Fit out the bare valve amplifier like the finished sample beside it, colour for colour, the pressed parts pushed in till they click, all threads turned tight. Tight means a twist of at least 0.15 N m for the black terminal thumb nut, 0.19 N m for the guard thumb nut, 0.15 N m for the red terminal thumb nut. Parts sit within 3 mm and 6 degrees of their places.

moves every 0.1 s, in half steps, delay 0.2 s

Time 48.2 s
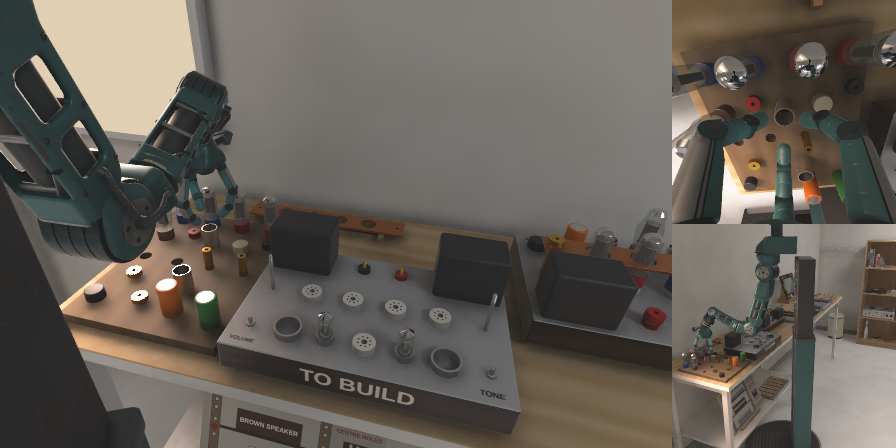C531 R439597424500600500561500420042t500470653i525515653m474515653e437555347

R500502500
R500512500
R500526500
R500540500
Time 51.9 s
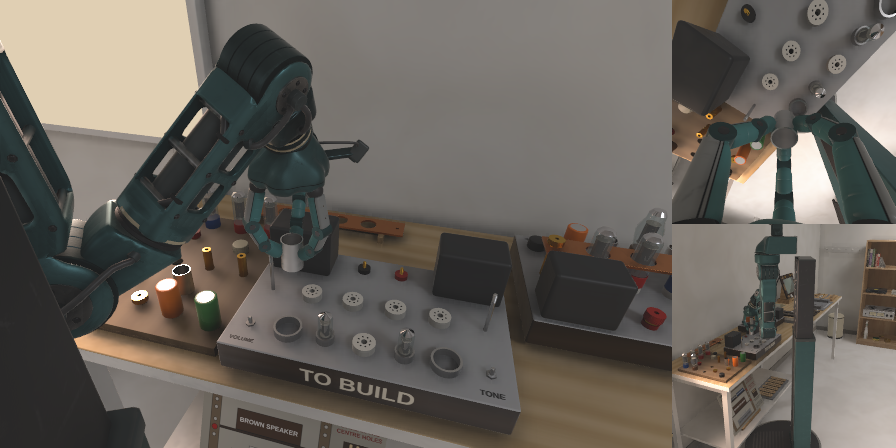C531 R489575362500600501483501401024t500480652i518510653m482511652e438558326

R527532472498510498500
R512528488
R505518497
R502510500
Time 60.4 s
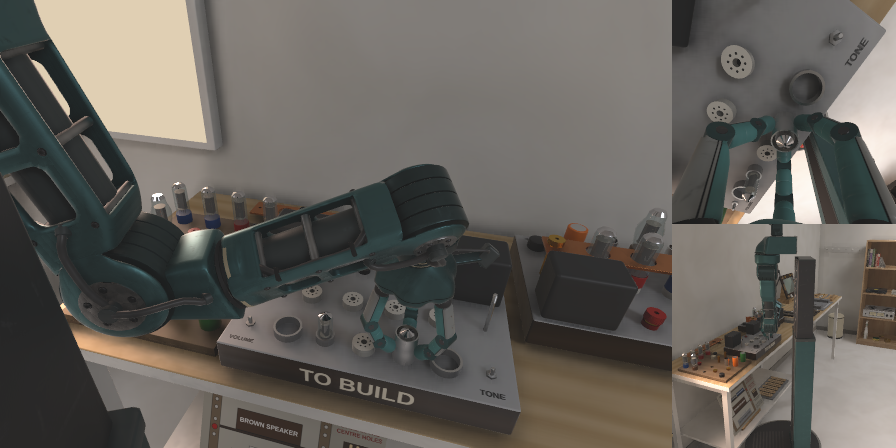C531 R525598345502600499471500404028t500479651i519511653m480512652e455556325

Rt500492500i506503499m495503500
Rt500495501i505503500m497502501
Ri502501501
R500490500
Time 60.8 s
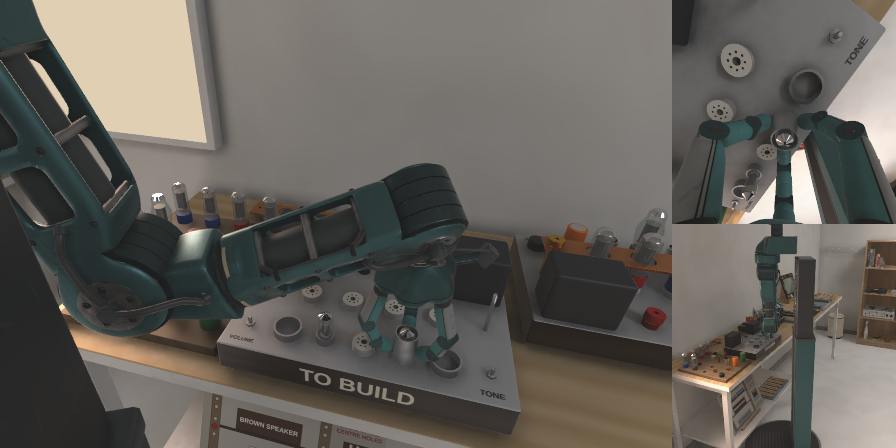C531 R525598345501600500471500404038t500473652i524514652m476514652e455556325

R500478500
R500458500
R496444501500498500500t500498500i501500500m499501500
R478446509500494500500
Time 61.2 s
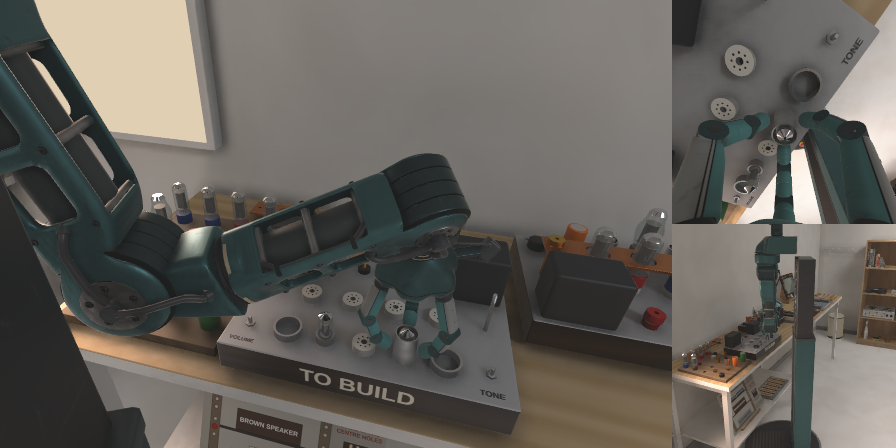C531 R525595345501600500471500404040t500472652i525514653m475514653e455556325

R457458517500486500500
R429474525500478502500
R412488533500474502500
R401500537500470500500
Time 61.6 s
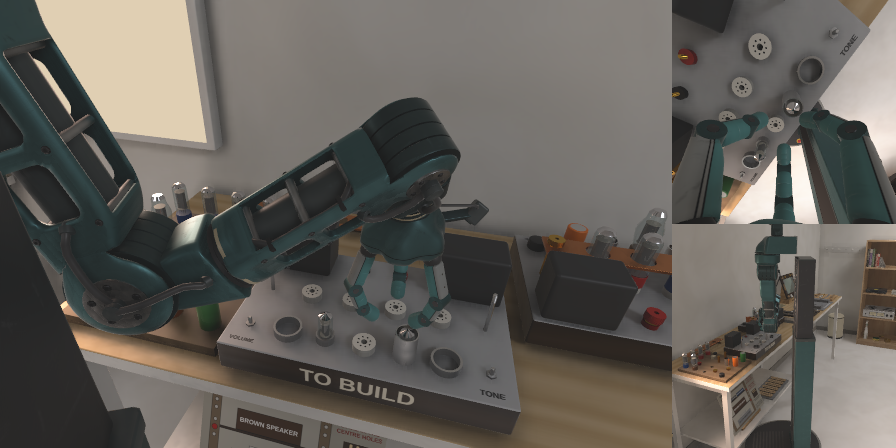C531 R518584348502600500478500402042t500470652i526515653m474515653e455556325

R397506538500468500500
R397508536500468502500
R399508537500468502500
R403510535500466502500
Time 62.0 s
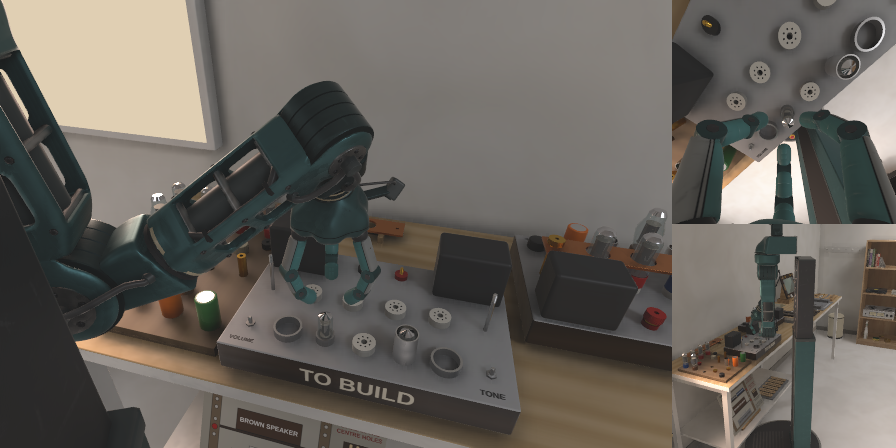C531 R497584356502600500500500400043t500470652i526515653m474515653e442558325

R406510534502464502500
R412508531502462502500
R416506529500462502500
R420506530500462502500
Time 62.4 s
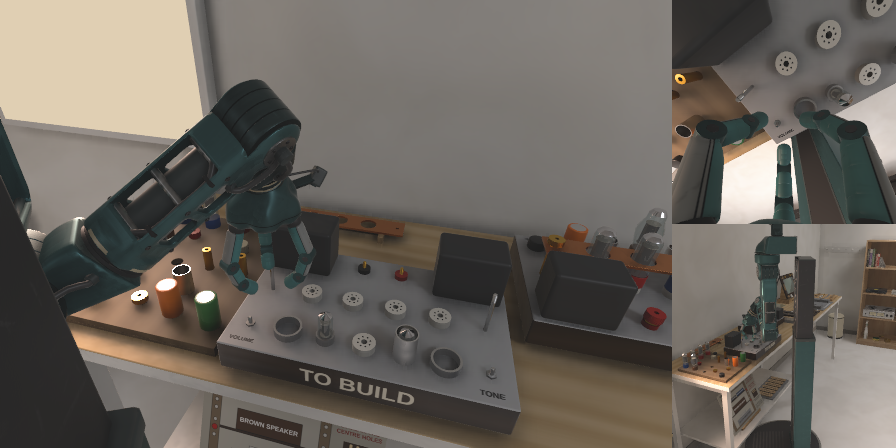C531 R476586364502600500526499403043t500470652i526515653m474515653e428558321

R422506530502464502500
R420506530502464502500
R420506530500462502500
R421506528500462502500
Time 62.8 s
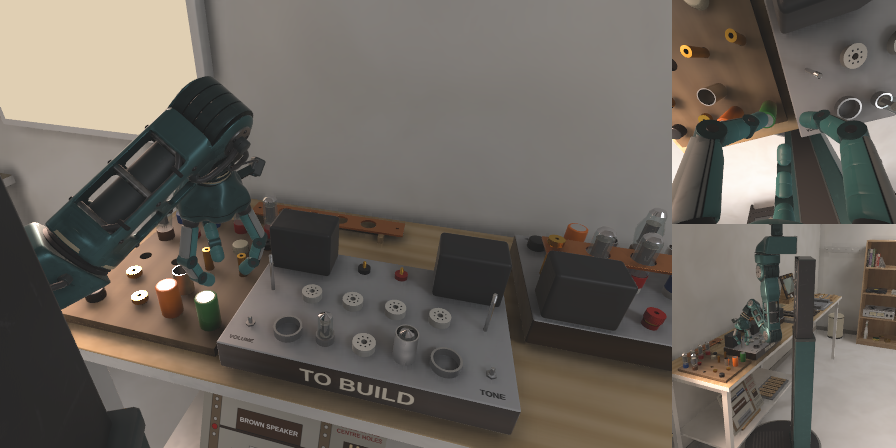C531 R459587370501600500552499414043t500470652i526515653m474515653e423558316

R421508528502464502500
R416508529502464502500
R410510528500464502500
R405512527500466502500
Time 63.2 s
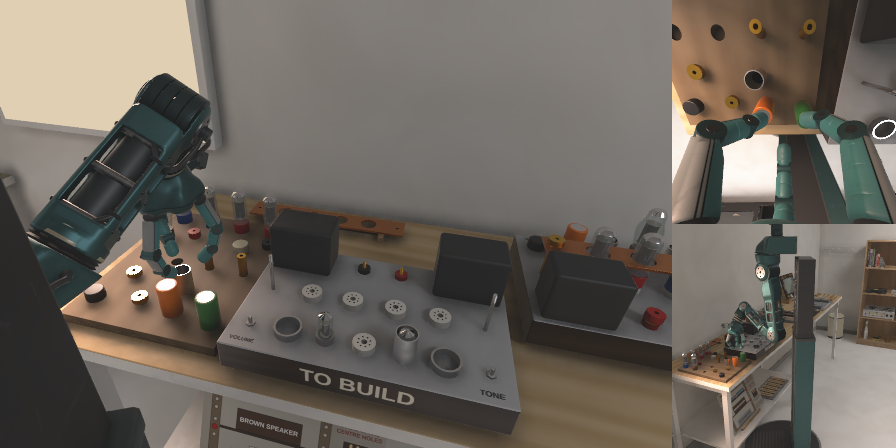C531 R442589376501600500574499432043t500470652i526515653m474515653e425557311

R399516525502468502500
R398520518502474502500
R400524515500478502500
R411530512500482502500
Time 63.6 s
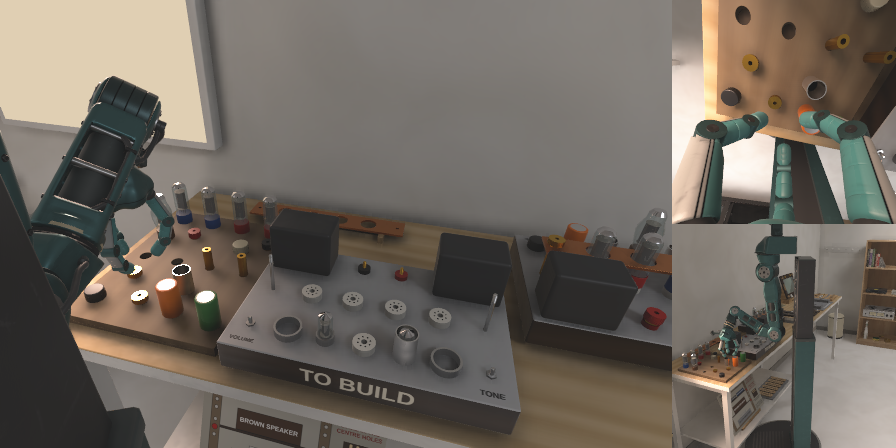C531 R421592382501600500588499453043t500470652i526515653m474515653e431558312

R427534511502486502500
R448534508501492504500
R467534505499496504500
R483526503500498502500
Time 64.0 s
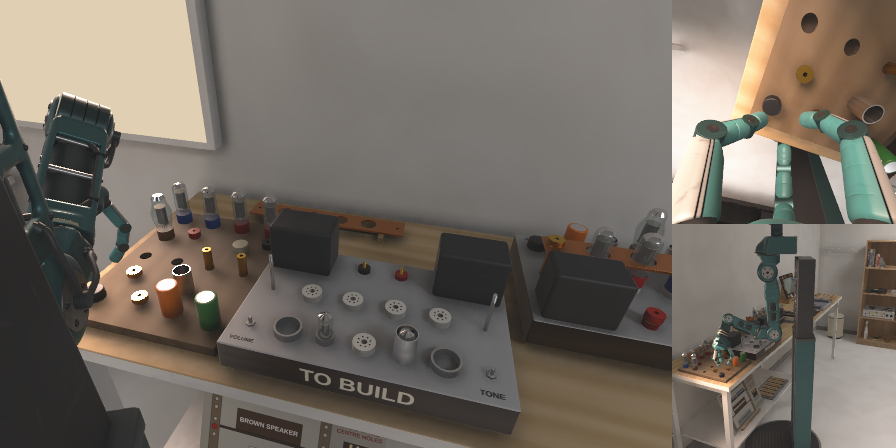C531 R403598384501600500594499465043t500470652i526515653m474515653e434558316

R493518503
hold
R500504500
hold
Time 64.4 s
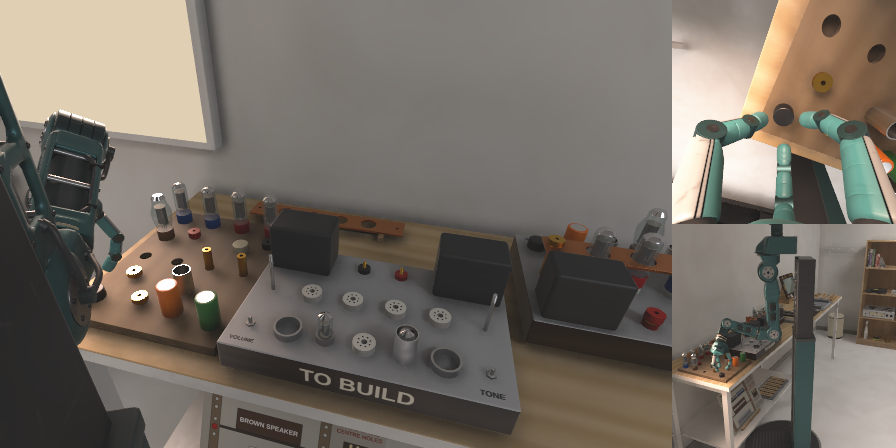C531 R400603385500600500594500466043t500470652i526515653m474515653e434558317

hold
R500510500
R498522500
R498536500
R500542500t500503500i497498500m503498500
